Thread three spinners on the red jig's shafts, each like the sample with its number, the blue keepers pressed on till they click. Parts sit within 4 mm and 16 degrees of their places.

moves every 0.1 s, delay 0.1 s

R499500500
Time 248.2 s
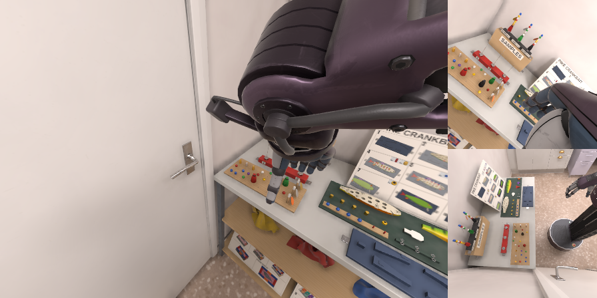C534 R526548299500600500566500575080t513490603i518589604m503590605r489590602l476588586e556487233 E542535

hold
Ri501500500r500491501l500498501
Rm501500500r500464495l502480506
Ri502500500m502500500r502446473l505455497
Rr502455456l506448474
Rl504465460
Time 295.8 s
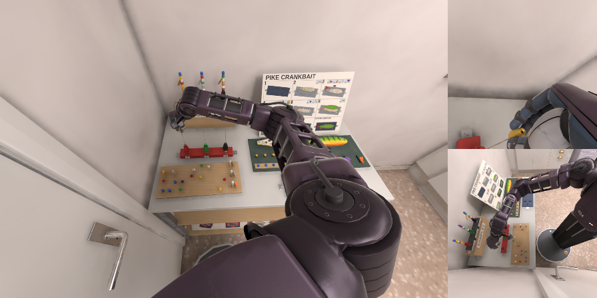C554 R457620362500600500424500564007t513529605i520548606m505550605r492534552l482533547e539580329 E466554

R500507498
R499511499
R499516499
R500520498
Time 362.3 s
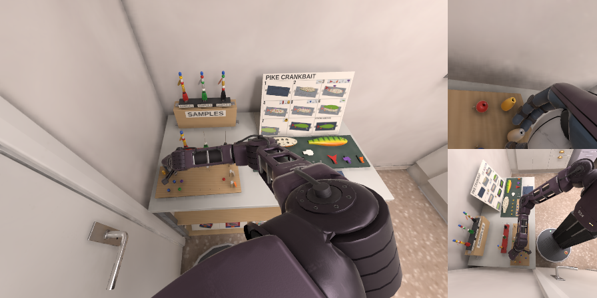C554 R444659336499600500424500565018t513524604i520555605m506555605r492534556l482533550e528598318 E466554

Rt500504500i500495500m500495500
Rt500504500
Rt500504500
Rt500503499i499498499m500498499r500500499l500500499
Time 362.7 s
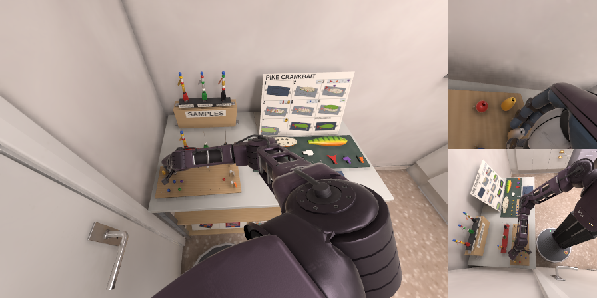C554 R444659336499600500424500565009t513528605i520549606m506549606r492534556l482533550e528598318 E466554

Rr500500498l500500498
Rt500505498i499496499m499496498r500500497
R500499499l500500498
R500496499r499500498
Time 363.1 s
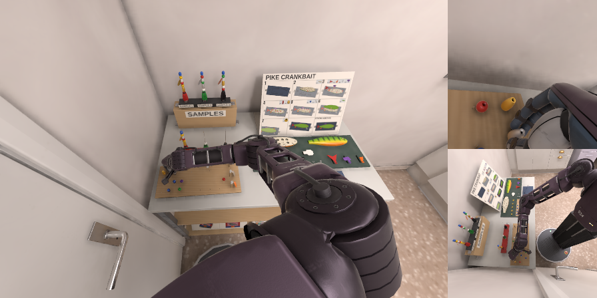C554 R444659336500600500424500565008t513528604i520548605m506548605r492534554l482533549e528598318 E466554

R500491499
R500481499
R501468500t500505499i500498499r500501499l500501499
R503457502e508479515
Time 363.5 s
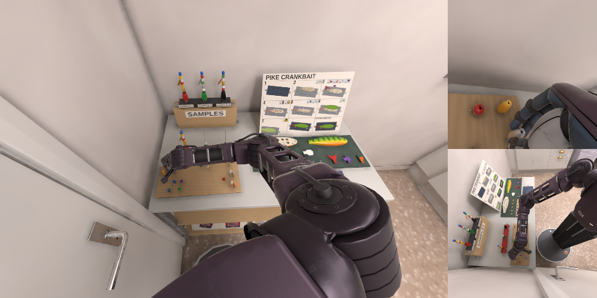C554 R444655336499600500424500565006t513528604i520547606m505548605r491534552l482533548e529597320 E466554

R506448504
R510446507
R514447510
R521454515
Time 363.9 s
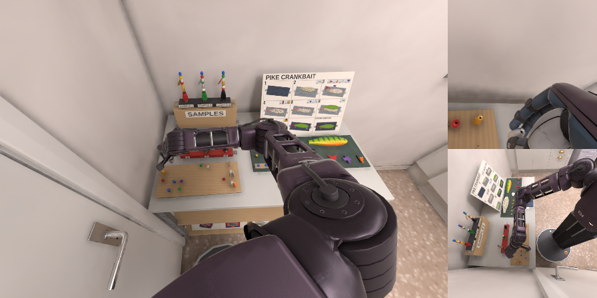C554 R447634338499600500424499565006t513529604i520547605m505548605r492534552l482534547e533587326 E466554

R531464523
R538474529
R542483532e539477500
R542491532
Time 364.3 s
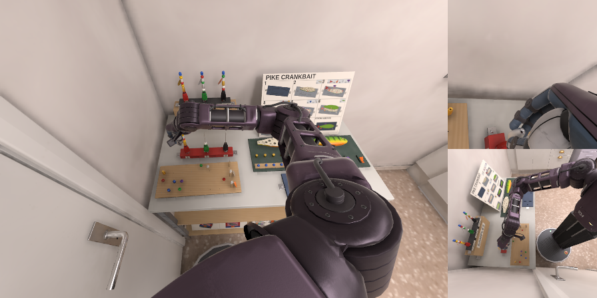C554 R459618348499600500424499565006t513529604i521547605m505548605r492534552l482534547e545577329 E466554

R539495530
R532498524
R521499516
R511500508
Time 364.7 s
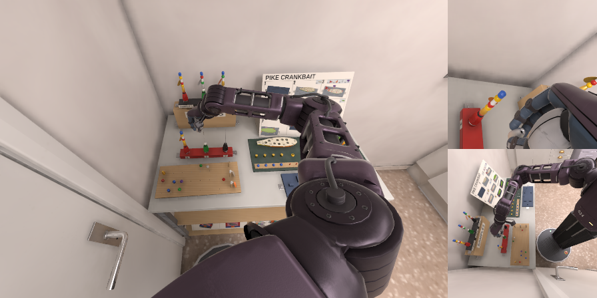C554 R476616361499600500424499565006t513529604i521547605m505548605r492534552l482534547e559571327 E466554

hold
R500499500
hold
hold
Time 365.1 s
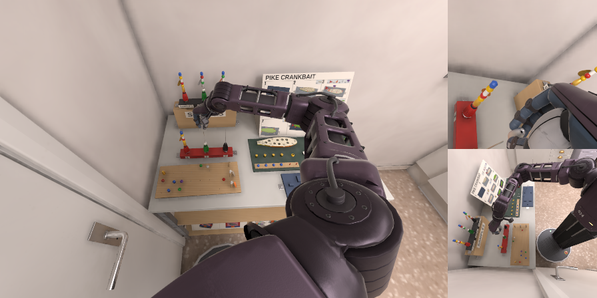C554 R479616363499600500424500565006t513529604i521547605m505548605r492534552l482534547e561570327 E466554

R500505498
R500510497
R499510498
R499507499
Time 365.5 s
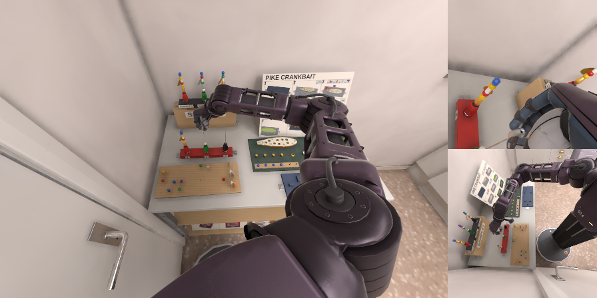C554 R479619363499600500424500565006t513529604i521547605m505548605r492534552l482534547e561571326 E466554

R500506499t499505499
R500506498
R499508498
R499512499
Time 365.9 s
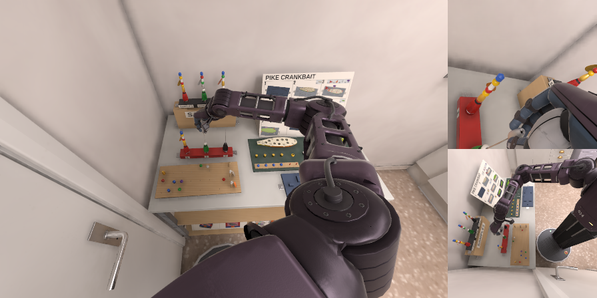C554 R479622363499600500424500565006t513529605i521547605m505548605r492534552l482534547e560572326 E466554

R500518499
R500522499
R499520499
R499515499
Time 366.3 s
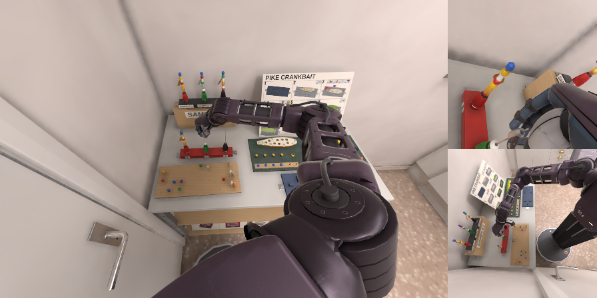C554 R479630363500600500424500565006t513529605i521547605m505548605r492534552l482534547e560575325 E466554

hold
R500501499
hold
hold
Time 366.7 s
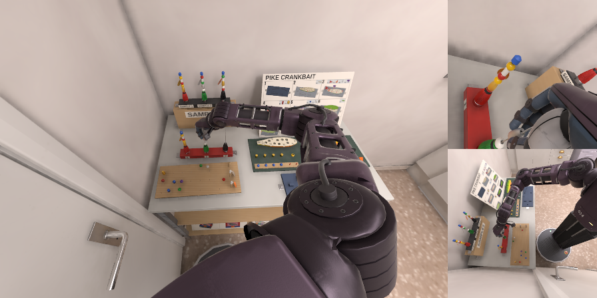C554 R479633363499600500424500565006t512529605i520547605m505548605r492534552l482534547e559577325 E466554

Rt500502499i499499500m500499500
R499498499t500499500i500499500m500499500
R499497499t500498500i500502500m500502500
R499494499t500496500i500504500m500504500
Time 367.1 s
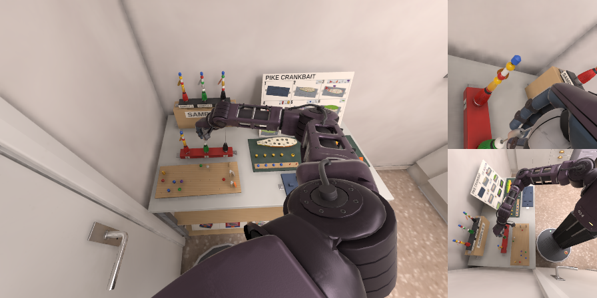C554 R479633363500600500424500565007t513528605i520547606m505548606r492534552l482534547e559577325 E466554

R500486499t500494500i500508500m500508500r500500501l500500501
R500477498t500496500r500500502
R498465493500499499500t500498500i500504500m500504500
R496459485r500500502l500500501e505482504
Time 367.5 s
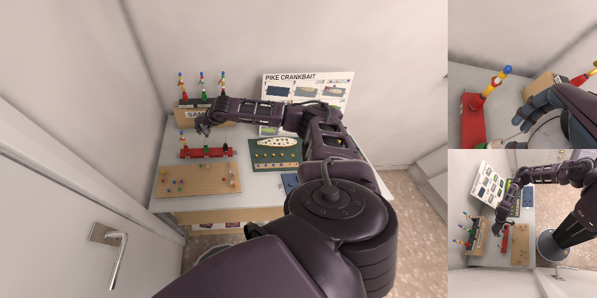C554 R479625363500600500424500565019t512523605i520555605m505555606r492534553l482534548e560575325 E466554

R492472469r500500502l500500501
R489492457
R491519463l500500501
R494541478
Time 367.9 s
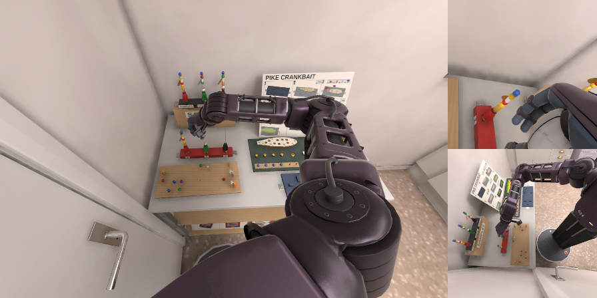C554 R476617350500600501423500564020t512523605i520555605m505556606r492534555l482534549e561571326 E466554

R497553490
R499555497
R499552499
R499546498e493518494
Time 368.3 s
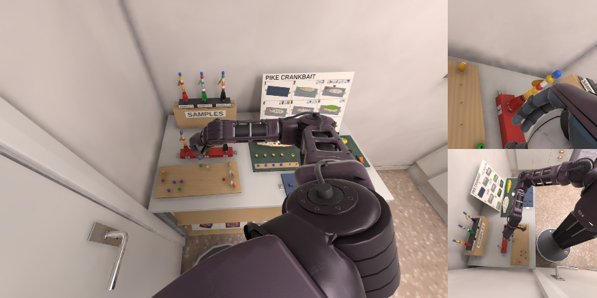C554 R475639346500600500423500564020t512523605i520555605m505556606r492534555l481534549e559581323 E466554

R500533498
R500520500
R500509499
R500502499
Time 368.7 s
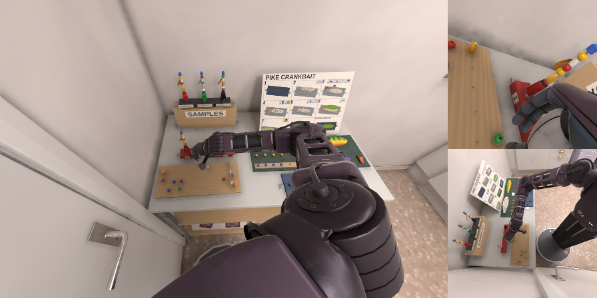C554 R475652346500600500423500564020t512523605i520555605m505556606r492534555l481534549e556587321 E466554

hold
hold
R498503499
R497508498
R497514497
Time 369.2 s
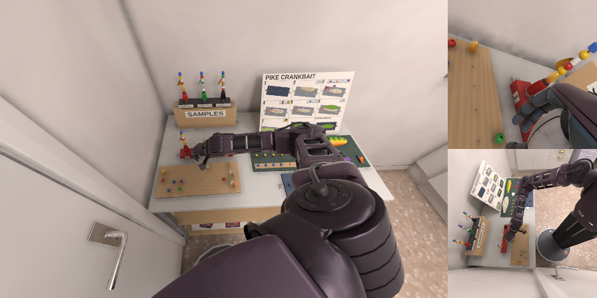C554 R475653346500600500423500564020t512523605i520555605m505556606r492534555l481534549e556588321 E466554

R498518497
R498515498
R499509499
hold
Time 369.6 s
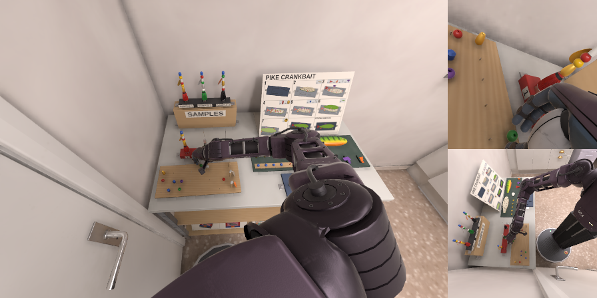C554 R474659345500600500423500564020t512523605i520555605m505556606r492534555l481534549e554591319 E466554

hold
hold
Rt500506500i500494500m501494500l501499501
hold
Ri500494500m500494500
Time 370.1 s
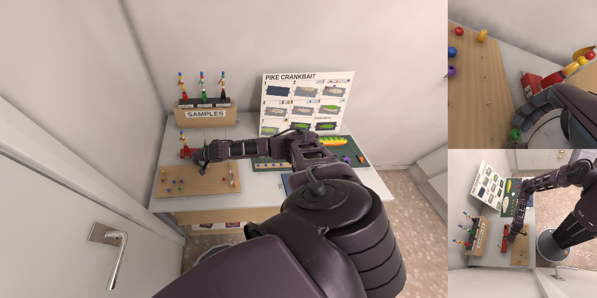C554 R474660345500600500423500564018t512524605i520554606m505555606r492534555l482534549e554592319 E466554

Rt500505500i499496500m500495500
Rt500505499i499497499m500497499l500500499
R500500499r500500498l500500498
Rt501506498i500496499m500497498
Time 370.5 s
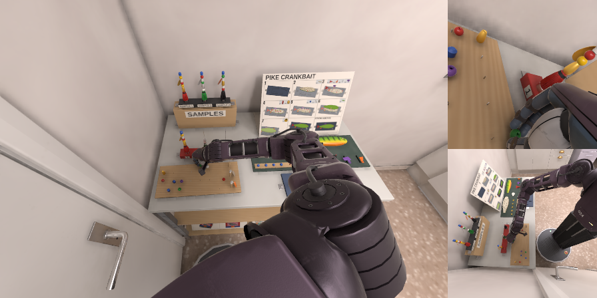C554 R474660345500600500423500564007t512529605i520549606m506549606r492534555l482533550e554592319 E466554

Rr500500498l500500498
Rt500505499r500500498
R499499499i499497499
R499495499
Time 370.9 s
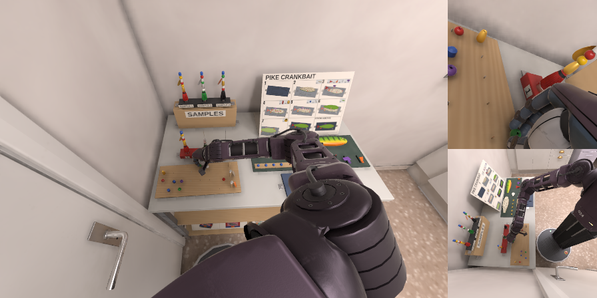C554 R474660345500600500423500564006t513529605i521548606m506548605r492534553l482533548e554592319 E466554

R499490499
R500479500
R500465501
R501453504
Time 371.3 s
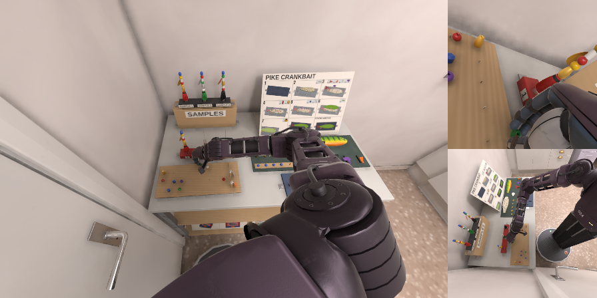C554 R474656345500600500423500564006t512529605i520548606m506548605r492534552l482533547e555590320 E466554

R502447506
R503445510e509470511
R504445514
R506451521
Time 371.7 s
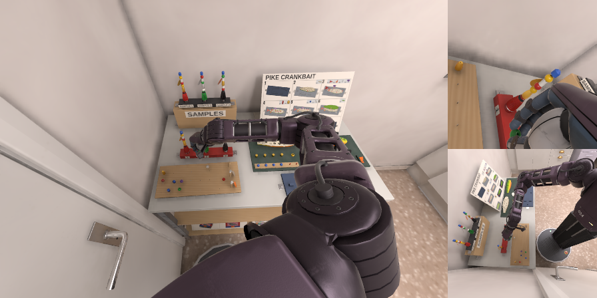C554 R475634348500600500423500564006t512529605i520548606m506548605r492534552l482533547e559579324 E466554

R508463528500501500500
R508477529
R506490523
R503497514
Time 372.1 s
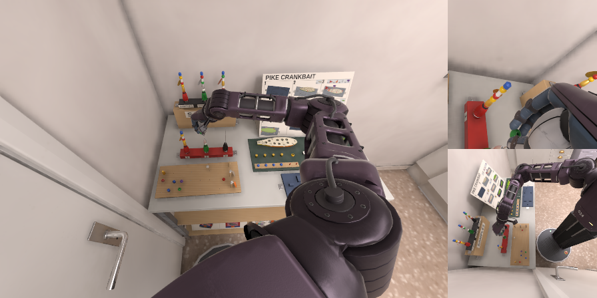C554 R478618360500600500424500565006t512529605i520548606m506548605r492534552l482533547e561570327 E466554

hold
hold
hold
hold
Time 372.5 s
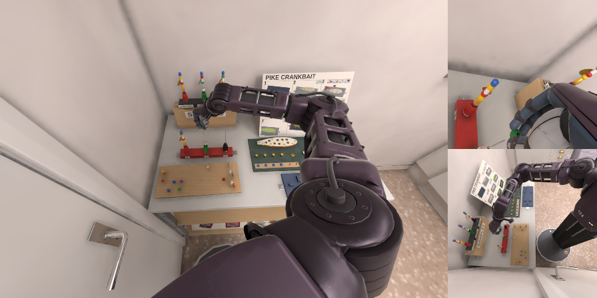C554 R479617363500600500424500565006t512529605i520548606m506548605r492534552l482533547e561570327 E466554

hold
R500505499
R500509499
R499509499
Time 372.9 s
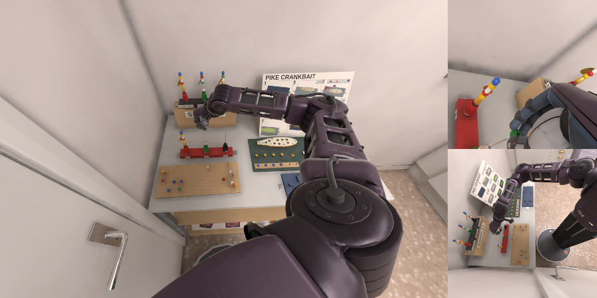C554 R479619363500600500424500565006t512529605i520548606m506548605r492534552l482533547e561570327 E466554

R499507499
R500506499
R500506499
R499508499
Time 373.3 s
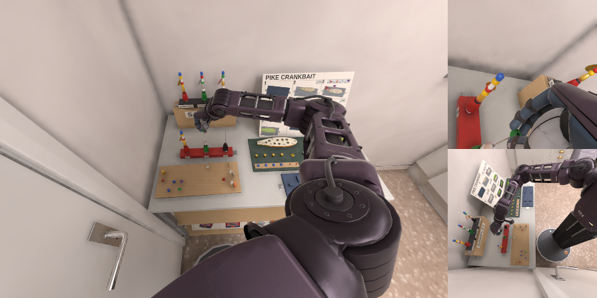C554 R479622363500600500424500565006t512529605i520548605m506548605r492534552l482533547e560572326 E466554

R499511499
R500516499
R500520499
R500518499
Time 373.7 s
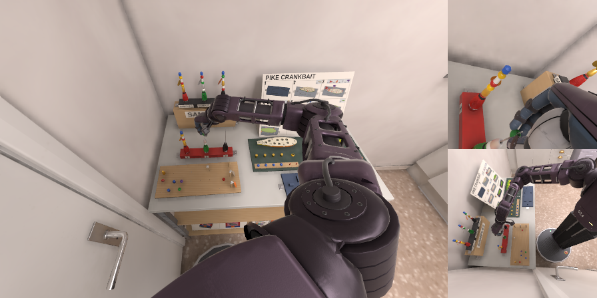C554 R479628363500600500424500565006t512529605i520547605m506548605r492534552l482533547e560574326 E466554

R499513499
R499507499
hold
hold
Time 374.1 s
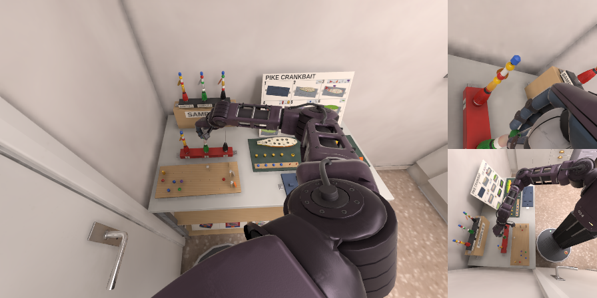C554 R479633363500600500424500565006t512529605i520547605m506548605r492534552l482533547e559577325 E466554

hold
R500499499t500503499i500499500m500499500
R500498499t500499500i500499500m500499500
R500496499t500498500i500502500m500502500
R499494499t500496500i500504500m500504500
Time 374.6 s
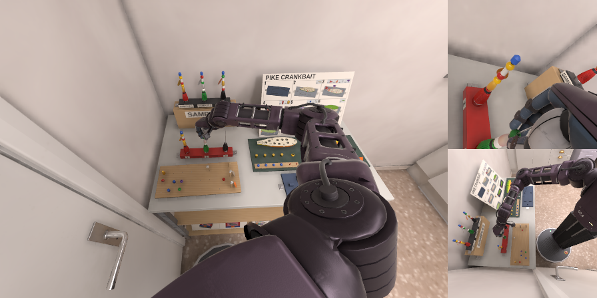C554 R479633363500600500424500565007t512529605i520548606m506548605r492534552l482533547e559576325 E466554

R499486499t500494500i500508500m500508500r500500501l500500501
R500476498t500495500m500506500r500500502
R504463493500503500500t500498500
R511458487500507500500r500500502l500500501e515479500
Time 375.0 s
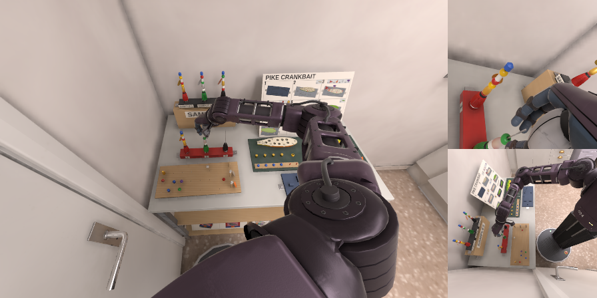C554 R479627363500600500424500565019t512523605i520554606m506555605r492534553l482533548e560574326 E466554

R522474476500509500500l500500501
R532497465499511500500
R535516462499512500500r500500501l501500501
R533528463499513500500
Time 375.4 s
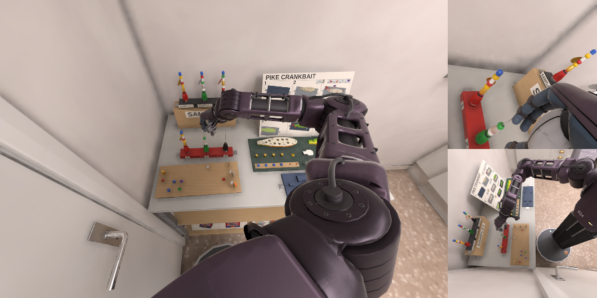C554 R488616354500600501433499574020t512523605i520556606m506556605r492534555l482533549e570567323 E466554

R530535465499513500500
R528537468500512499500
R525538472500511499500
R520536477500510500500
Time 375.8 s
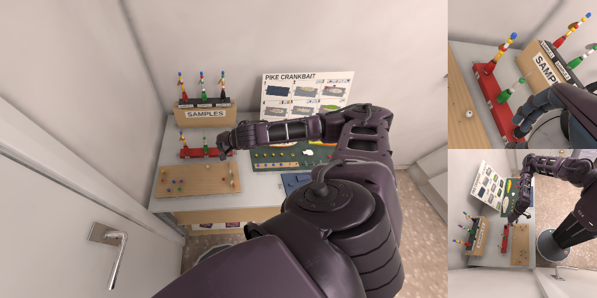C554 R502630340500600500448500585020t512523605i520556606m506556605r492534555l482533550e580568315 E466554

R513528485500507500500
R506519492500504500500
R502510497
hold
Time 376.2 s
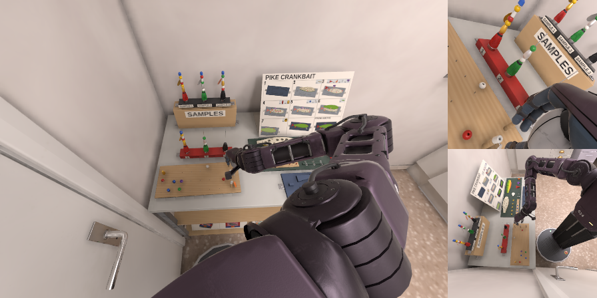C554 R508642333499600501458499591020t512523605i520556606m506556605r492534555l482533550e581573312 E466554

R499500499
hold
hold
R497503499
R496508498
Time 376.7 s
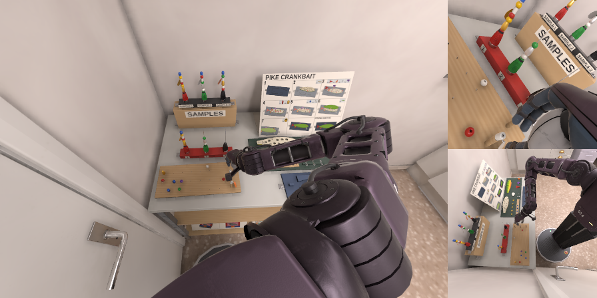C554 R508643333499600500458499591020t512523605i520556606m506556605r492534555l482533550e581573312 E466554

R496514498
R496518498
R497515499
R498510499500500499500e496503502
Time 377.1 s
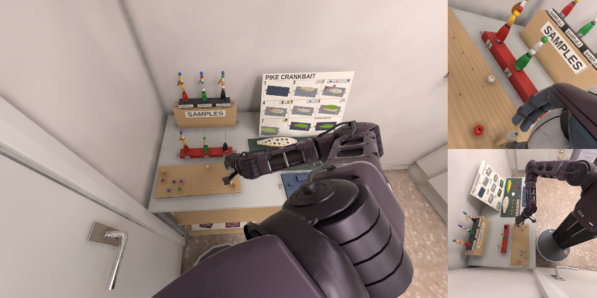C554 R507650332500600500458500591020t512523605i520556606m506556605r492534555l482533550e579577312 E466554

hold
hold
hold
Rt500507500i499493500m500495500
hold
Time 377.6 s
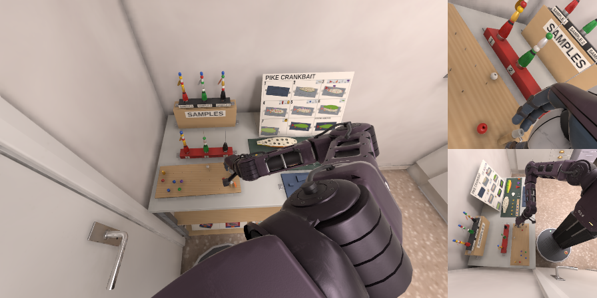C554 R507652332500600500458500591020t512523605i520556606m506556605r492534555l482533550e578578313 E466554

Rt500507499i500493499m500495500
Rt500507499i500493499m500495500
Rt500506500i500494500m500495500
Rt500504500m500495500
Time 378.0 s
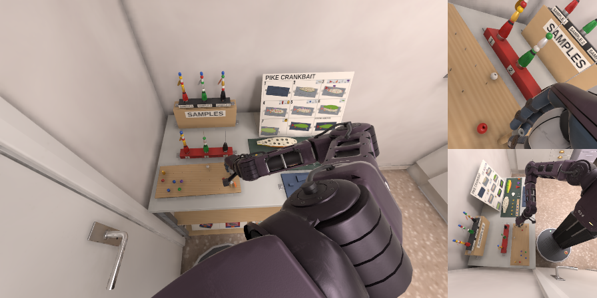C554 R507652332500600500458500591003t512532604i520547605m506549605r492534555l482533550e578578313 E466554

Rt500500499i500496500m499498500
Rt501504498i499498499m499498499r500500499
R499499499r500500498l500500498
R499496499t500506499i499498499m500496499
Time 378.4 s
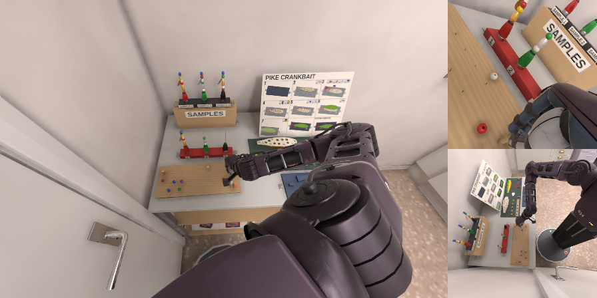C554 R507652332500600500458500591000t513533604i520544606m505547606r492534555l482533550e578578313 E466554

R499493500m500496499r500500498
R500490500r500500498l500501498
R500487499500500500500
R499481495500498500500
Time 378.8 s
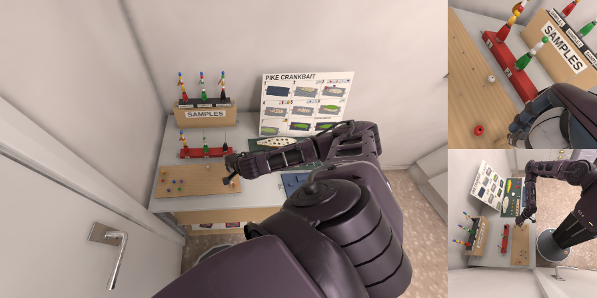C554 R507648332500600500458500591000t513534605i520544606m505547606r492534552l482533547e579577313 E466554

R499477489500496500500
R500476481500491500500
R499478475500486500500
R493477481500484500500
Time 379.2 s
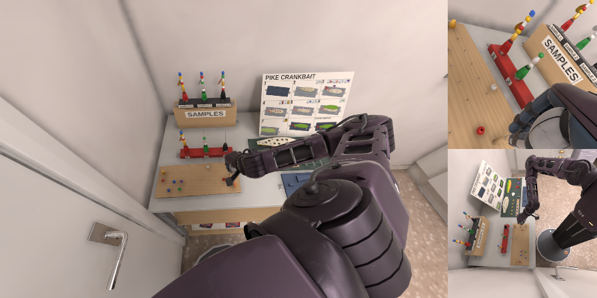C554 R507639326500600500449500586000t513534605i520544606m505547606r492534552l482534546e582572312 E466554

R485474493499483500500
R480476507499482500500
R478478517500482500500
R478480522500482500500
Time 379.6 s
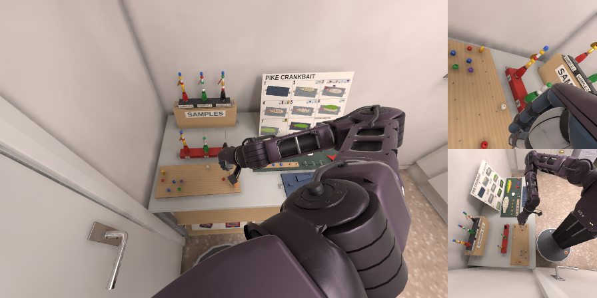C554 R501629325500600500428500570000t513534605i520544606m505547606r492534552l482534546e583566313 E466554

R478482524500482500500
R479484526500482500500t498504498
R480486527500481500500
R481489528500482500500
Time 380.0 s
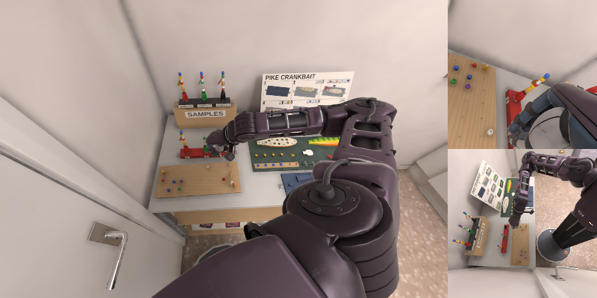C554 R492621336501600500412501548000t512534605i520544606m505547606r492534552l482534546e578565317 E466554

R482491530500482500500
R484494531500482501500
R486496532500482501500
R487498532500483500500
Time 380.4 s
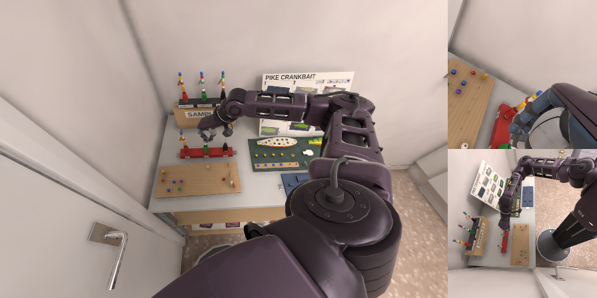C554 R485618350500600499403500523000t511534604i520543605m505547606r492534552l482534546e570566323 E466554

R487499531501484500500e473503513
R489499524501488500500
R493499516501492500500
R497500507501496500500
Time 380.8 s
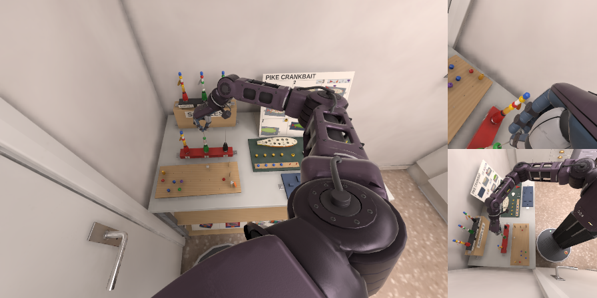C554 R480617362500600499400500502000t511534604i520543605m505547606r492534552l482534546e559567328 E466554

hold
R500499498
Rt500504499i500499499
R500500498
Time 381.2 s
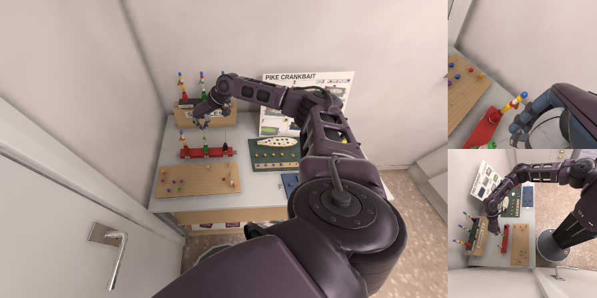C554 R479617363500600500400500500000t511534604i520543605m505547606r492534552l482534546e557568329 E466554

R500505498
R500509498
R499509499
R499507499
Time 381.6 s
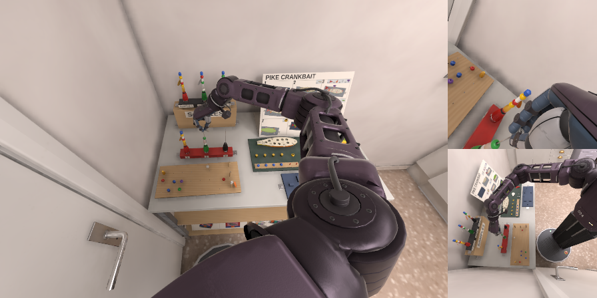C554 R480620363500600500400500500000t512534604i520543605m505547606r492534552l482534546e557569328 E466554

R500505499
R500504499
R500503499
hold
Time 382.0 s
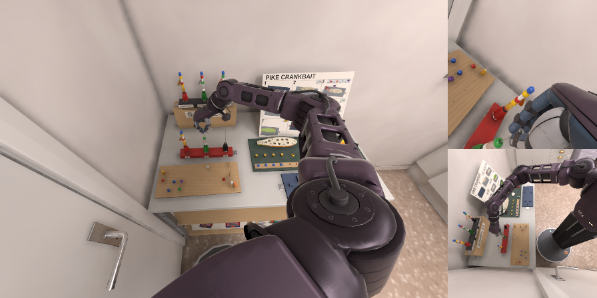C554 R479622363500600500400500500000t512534604i520543605m505547606r492534552l482534546e557570328 E466554

hold
hold
R499506498
R499514498
R499518499
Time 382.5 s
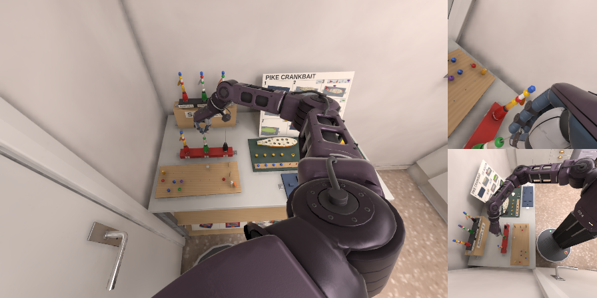C554 R479624363500600500400500500000t512534604i520543605m505547606r492534552l482534546e556571328 E466554

R499516499
R499510499
hold
hold
